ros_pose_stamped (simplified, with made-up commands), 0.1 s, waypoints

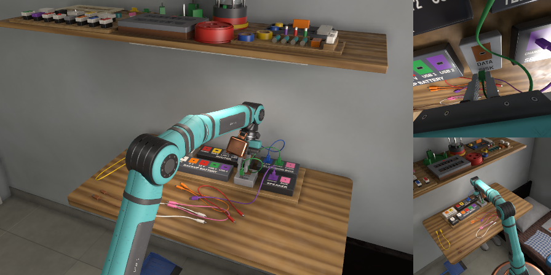R 787 -19 83, -37 -10 -92, 26 -96 0, 16. Base. Camera -248 -594 864, 71 52 -48, 59 -81 1
pose: {position: {x: 0.7868, y: -0.0188, z: 0.0833}, orientation: {x: 0.972, y: 0.131, z: -0.193, w: 0.025}}
gripper: {position: 0.0155}
base: {forward: 0.0000, left: 0.0000, turn_left: 0.000}

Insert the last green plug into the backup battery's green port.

pose: {position: {x: 0.7851, y: -0.0201, z: 0.0949}, orientation: {x: 0.972, y: 0.133, z: -0.190, w: 0.024}}
gripper: {position: 0.0131}
base: {forward: 0.0003, left: 0.0000, turn_left: 0.000}
